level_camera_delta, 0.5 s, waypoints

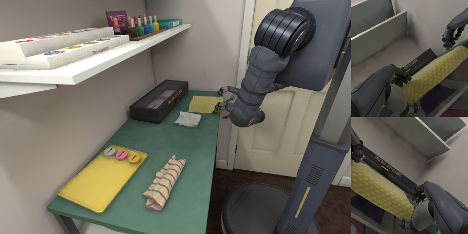R 297 564 1210, -75 65 16, -63 -76 13, 54, tips 15 12 124, 21 81 126, 4 81 125, -12 82 122, -27 83 111. L 248 569 1016, -63 63 45, 51 77 -37, 58, tips 15 -10 124, 21 -83 125, 4 -83 126, -13 -81 122, -27 -84 110. Base. Camera 1021, -3 50 87, 100 6 0

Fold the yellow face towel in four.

R512498492498501494490t500506500i500496499m500497500r500497500l500498498 L516494484495500493485t500488499i500507499m500505499r500507500l500506499 B500500500
